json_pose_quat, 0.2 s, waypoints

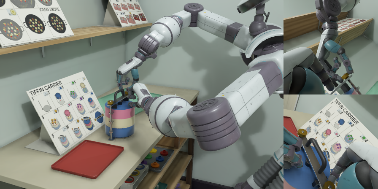R 708 -19 197, 0 -1 -100, 87 49 0, 11, tips 22 36 153, 24 80 154, 9 54 91. L 664 78 180, 66 -51 -56, -32 48 -82, 3, tips 21 -41 153, 24 -75 155, 9 -54 93. Base. Camera 280 1416 635, 23 -93 -29, -97 -24 1
{"right": {"position": [0.708, -0.019, 0.197], "rotation": [0.001, 0.506, 0.862, -0.003], "gripper": 0.011, "thumb": [0.022, 0.036, 0.153], "index": [0.024, 0.080, 0.154], "middle": [0.009, 0.054, 0.091]}, "left": {"position": [0.664, 0.078, 0.180], "rotation": [0.246, -0.314, 0.824, -0.402], "gripper": 0.003, "thumb": [0.021, -0.041, 0.153], "index": [0.024, -0.075, 0.155], "middle": [0.009, -0.054, 0.093]}, "base": [0.000, 0.000, 0.000]}

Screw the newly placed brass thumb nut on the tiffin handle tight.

{"right": {"position": [0.711, -0.019, 0.198], "rotation": [-0.004, 0.445, 0.895, 0.006], "gripper": 0.000, "thumb": [0.021, 0.037, 0.152], "index": [0.024, 0.078, 0.154], "middle": [0.009, 0.054, 0.092]}, "left": {"position": [0.665, 0.078, 0.174], "rotation": [0.244, -0.315, 0.824, -0.402], "gripper": 0.019, "thumb": [0.022, -0.026, 0.156], "index": [0.023, -0.075, 0.155], "middle": [0.008, -0.054, 0.093]}}
